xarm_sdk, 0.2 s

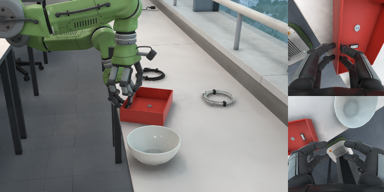R 465 -157 156, 0 -6 -100, -51 -86 5, 38, tips 18 -27 130, 18 26 130, -18 26 130, -18 -26 130. L 480 18 33, 28 -12 -95, 88 -36 30, 0, tips 18 7 146, 18 -8 145, -18 -8 146, -18 6 146. Camera 366 -1066 565, 15 90 -42, 99 -16 1
right.set_servo_cartesian([464.7, -157.5, 155.7, 176.9, -1.7, -30.9])
right.set_gripper_position(253)
right.move_thumb(18.4, -27.1, 130.4)
right.move_index(18.4, 26.5, 130.3)
right.move_middle(-18.4, 26.5, 130.3)
right.move_ring(-18.4, -26.4, 130.3)
left.set_servo_cartesian([479.8, 17.7, 33.4, 162.5, 0.3, 67.6])
left.set_gripper_position(0)
left.move_thumb(18.4, 6.6, 146.1)
left.move_index(18.4, -7.6, 145.3)
left.move_middle(-18.4, -7.9, 145.5)
left.move_ring(-18.4, 6.3, 146.4)

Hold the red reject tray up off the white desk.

right.set_servo_cartesian([464.6, -157.5, 155.8, 176.9, -1.7, -30.9])
right.set_gripper_position(256)
right.move_thumb(18.4, -26.6, 129.9)
right.move_index(18.4, 26.7, 130.4)
right.move_middle(-18.4, 26.7, 130.4)
right.move_ring(-18.4, -26.7, 130.4)
left.set_servo_cartesian([479.4, 17.9, 38.7, 162.3, 0.3, 67.6])
left.move_thumb(18.4, -19.8, 129.5)
left.move_index(18.4, 28.7, 119.9)
left.move_middle(-18.4, 28.4, 120.1)
left.move_ring(-18.4, -30.3, 118.8)
